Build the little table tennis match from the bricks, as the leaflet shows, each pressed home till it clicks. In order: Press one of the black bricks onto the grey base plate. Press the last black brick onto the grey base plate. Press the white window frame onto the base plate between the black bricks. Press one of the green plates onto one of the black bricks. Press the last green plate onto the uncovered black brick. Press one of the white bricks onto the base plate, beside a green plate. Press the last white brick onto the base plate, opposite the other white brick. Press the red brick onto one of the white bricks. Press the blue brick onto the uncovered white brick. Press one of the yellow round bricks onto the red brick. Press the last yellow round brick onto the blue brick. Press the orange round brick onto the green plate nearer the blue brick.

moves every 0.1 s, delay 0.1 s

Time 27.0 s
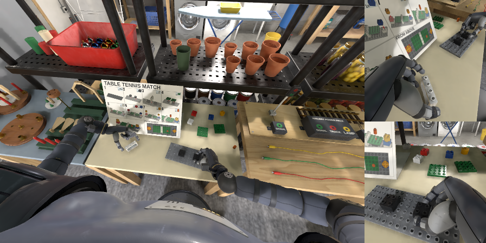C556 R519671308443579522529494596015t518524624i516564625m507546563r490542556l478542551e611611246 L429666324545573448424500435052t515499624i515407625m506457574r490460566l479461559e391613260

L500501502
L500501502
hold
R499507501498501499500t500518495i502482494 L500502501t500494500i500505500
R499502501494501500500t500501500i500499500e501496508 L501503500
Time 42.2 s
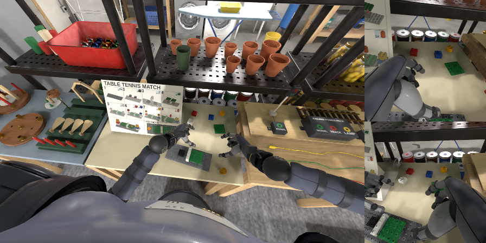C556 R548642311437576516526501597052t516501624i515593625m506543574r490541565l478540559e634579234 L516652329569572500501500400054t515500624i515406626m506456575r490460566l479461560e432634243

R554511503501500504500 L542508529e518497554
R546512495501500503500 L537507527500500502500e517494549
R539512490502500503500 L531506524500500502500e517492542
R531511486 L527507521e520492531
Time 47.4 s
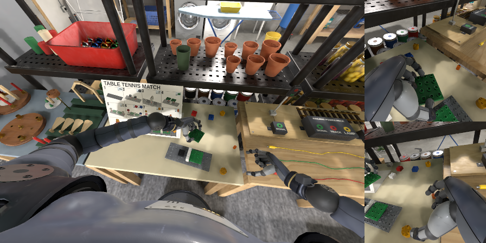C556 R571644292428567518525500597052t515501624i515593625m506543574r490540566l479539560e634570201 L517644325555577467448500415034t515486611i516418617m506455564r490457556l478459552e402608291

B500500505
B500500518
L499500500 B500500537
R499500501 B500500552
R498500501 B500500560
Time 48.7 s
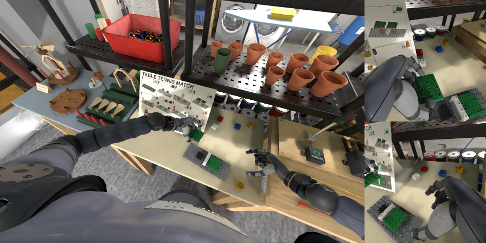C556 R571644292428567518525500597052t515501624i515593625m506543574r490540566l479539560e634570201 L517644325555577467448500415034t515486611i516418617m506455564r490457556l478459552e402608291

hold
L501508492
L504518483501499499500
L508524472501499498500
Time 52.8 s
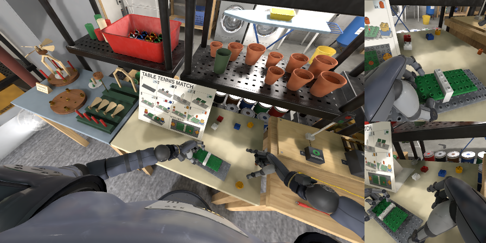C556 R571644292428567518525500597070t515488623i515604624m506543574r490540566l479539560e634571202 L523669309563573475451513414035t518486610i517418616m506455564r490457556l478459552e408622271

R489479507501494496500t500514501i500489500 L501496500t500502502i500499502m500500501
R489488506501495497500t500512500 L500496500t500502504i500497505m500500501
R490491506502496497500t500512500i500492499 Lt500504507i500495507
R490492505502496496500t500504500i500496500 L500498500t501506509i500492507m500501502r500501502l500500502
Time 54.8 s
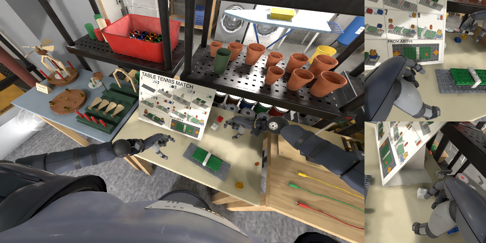C556 R563656338473596493448491585036t515511625i515582625m506543574r490540566l479539560e624590254 L481656313569569479468503405052t515499624i515407625m506456574r490460566l478461559e375592264

R483507536504486489500 L454500506498495498500
R473497530504486488500 L469508504499497499500
R469494522504487489500 L484511501499498500500
R474500513503491493500 L494507500
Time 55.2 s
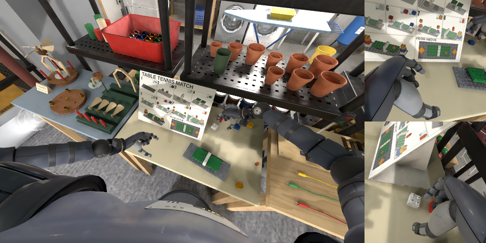C556 R556659353490599495430497571036t515511625i515582625m506543574r490540566l479539560e612592270 L462656315572567482475500403052t515499624i515407625m506456574r490460566l478461559e369577265

R484507508501496496500e486500514 L499503499500500500500
R493506503e494499507
R498501501501500500500
hold
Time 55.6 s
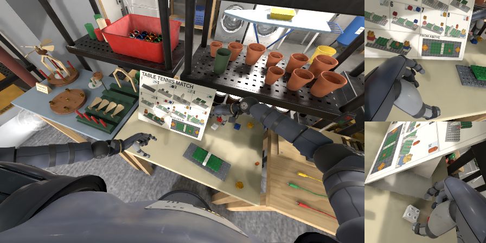C556 R549660357498600497424501565036t515511625i515582625m506543574r490540566l479539560e605592278 L460658315573566482476500403052t515499624i515407625m506456574r490460566l478461559e369577265

hold
R500500500
Rt500503500i500498500
R501509499t500506500i500495500
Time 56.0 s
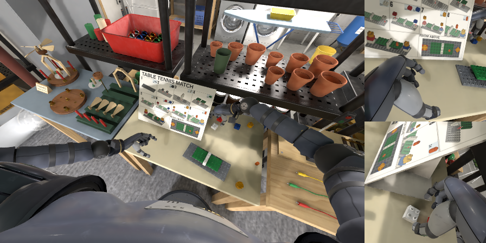C556 R549660357498600497424500565036t515511625i515582625m506543574r490540566l479539560e606592277 L460658315572567482476500403052t515499624i515407625m506456574r490460566l478461559e369577265

R501521498499499500500
R501527497t500505500i500495500
R500525498t500504500i500495500
R500517499t500504500i500495500
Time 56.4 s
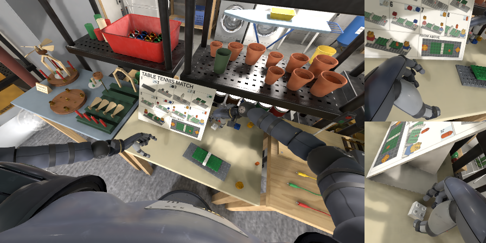C556 R549669357498600496423501564027t516518625i515576626m506543574r490540566l479539560e603595277 L460658315572567482476500403052t515499624i515407625m506456574r490460566l478461559e369577265

Rt499504500i499495500
Rt499504500i499495500
Rt500505500i500494500
Rt500505500i500494500
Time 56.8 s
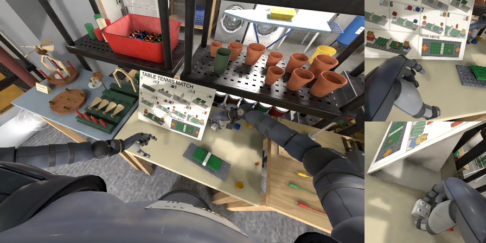C556 R549672357498600497423501564019t515523625i515570626m506543574r490540566l479539560e601597277 L460658315572567482476500403052t515499624i515407625m506456574r490460566l478461559e369577265

Rt500505500i500494500
Rt500509498i501490498l500500499
Rt502522493i504479492m500500497r500500497l500500497
Rt504533487i506468486l501500497
Rt504534487i505468486m500500497r500500497
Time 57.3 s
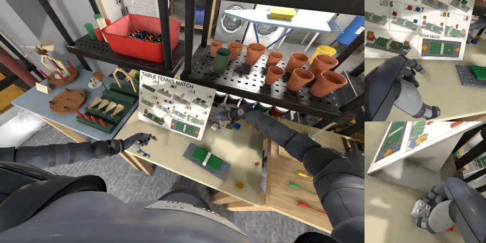C556 R549672357498600497423501564015t515525625i516566626m506543573r490540565l478539559e601597277 L460658315572567482476500403052t515499624i515407625m506456574r490460566l478461559e369577265

R501492498500502501500t504534487i506467486m500500497r500500497l501501498
R503481495500505501500i506468486m500500497r500500497l501500498
R511480489500510500500m500500497r500500497l500500498
R517488480500515499500m500500497r500500497l500500498
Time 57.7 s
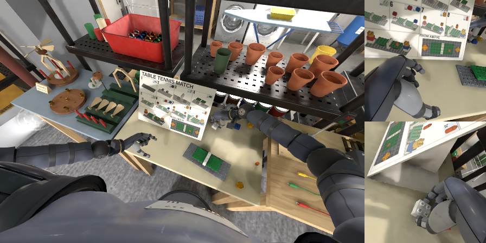C556 R550668356497600497426500567014t515526624i515566625m506543569r490540561l479540555e605596275 L460658315572566482476500403052t515499624i515407625m506456574r490460566l478461559e369577265

R518497472500517500500
R515503468500518500500m500500497r500501498l500501498
R507505466500518500500
R497504466500518500500
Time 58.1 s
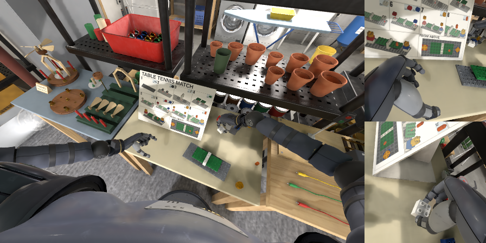C556 R557666345497600498444501583014t515526624i515566625m506544566r491540558l479540553e616594264 L460658315572566482476500403052t515499624i515407625m506456574r490460566l478461559e369577265

R487501468500518500500m500501498r499501499l500501499
R480497472499518500500e496517482
R475494478500518500500e490519490
R471492483500519500500m500501500r500501499e484522496
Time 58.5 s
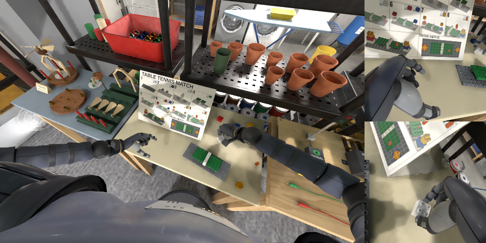C556 R552666331497600498467501594014t515526624i515566625m506544563r490541557l478541552e617600253 L460658315572567482476500403052t515499624i515407625m506456574r490460566l478461559e369577266

R468490486500519500500
R467488489500518500500
R467487491500518500500
R467487493500518500500
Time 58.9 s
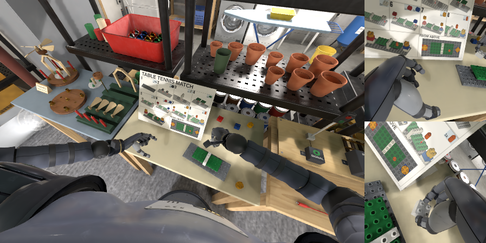C556 R539662325496600500494500600014t515526624i515566625m506545563r490542556l478542551e609610253 L460658315572567482476500403052t515499624i515407625m506456574r490460566l478461559e369577265

R466488494499518499500
R465490494499518499500e457518516
R464495493500518500500e455516514
R465500494500518500500
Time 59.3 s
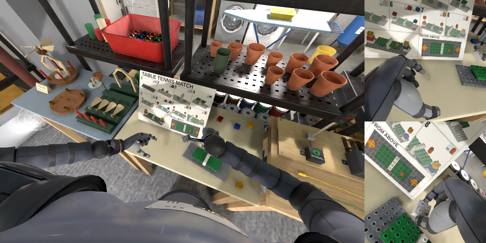C556 R525657322496600500521501598014t515526624i515566625m506545563r490542556l478542551e592619258 L460658315572567482476500403052t515499624i515407625m506456574r490460566l478461559e369577265

R469509494500517499500
R475519495500517499500
R483525496500514500500
R492524498500508500500
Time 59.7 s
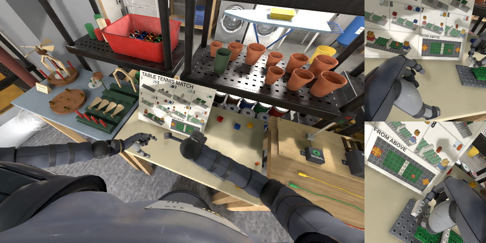C556 R512660319497600501546500589014t515526624i515566625m506545563r490542556l478542551e573625260 L460658315572567482476500403052t515499624i515407625m506456574r490460566l478461559e369577265

R498516500500503500500
R500507500
hold
hold
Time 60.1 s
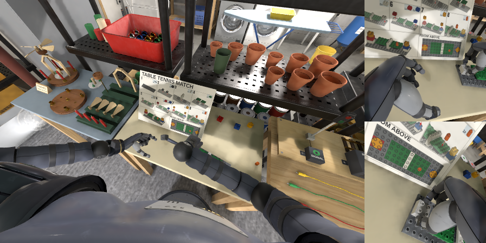C556 R509667319497600501553500585014t515526624i515566625m506545563r490542556l478542551e568627258 L460658315572567482476500403052t515499624i515407625m506456574r490460566l478461559e369577265

R500501499
R501503498
R501504498
hold
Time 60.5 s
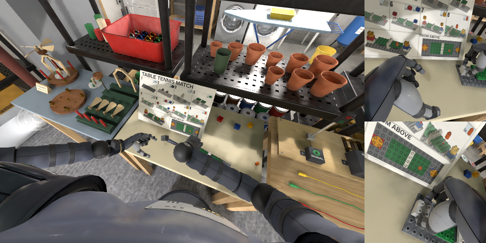C556 R509668318497600501553500585014t515526624i515566625m506545563r490542556l478542551e569627257 L460658315572567482476500403052t515499624i515407625m506456574r490460566l478461559e369577265

R500503500
R500505500
R500508500
R500510500e502500501
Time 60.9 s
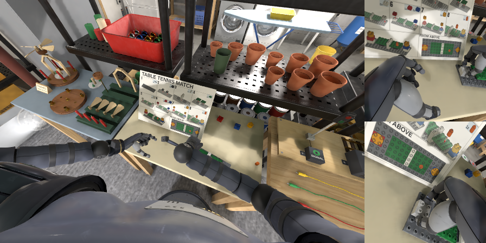C556 R509670318497600502552500585014t515526624i515566625m506545563r490542556l478542551e569628257 L460658315572567482476500403052t515499624i515407625m506456574r490460566l478461559e369577265

R501513499499499500500 L500500500
R501514499
R500515499502500498500
R500514499504500496500
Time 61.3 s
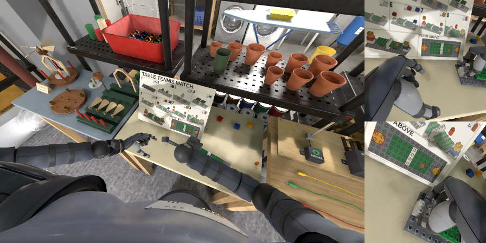C556 R509671319496600502552500585014t515526624i515566625m506545563r490542556l478542551e569627258 L460658316572567482476500403052t515499624i515407625m506456574r490460566l478461559e369577266

R500515499503500497500
hold
R501515500
hold
R501514500t503525492i505474491
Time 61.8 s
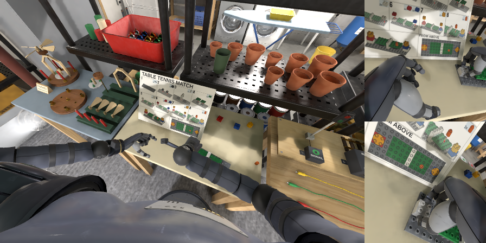C556 R509671319497600506552496585014t514527624i515567625m506545563r490542556l478542551e569628258 L460658316572567482476500403052t515499624i515407625m506456574r490460566l478461559e369577266

R501507501498500499500t501509498i502491498
R501501501495500501500t500499500i500501500
R500498501t499498500i498502500
Rt499497500i499503500
